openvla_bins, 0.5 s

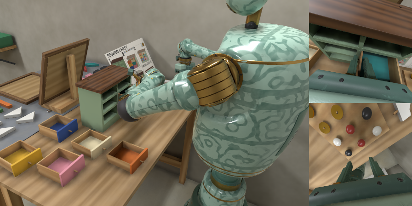R 170 -108 1424, 0 93 38, 80 -23 55, 50. L -151 -31 1213, -73 35 59, 44 -42 80, 19. Base. Camera 716, 5 -87 -49

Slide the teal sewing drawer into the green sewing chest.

128 128 128 128 128 128 116 140 118 116 128 128 128 52 128 128 128
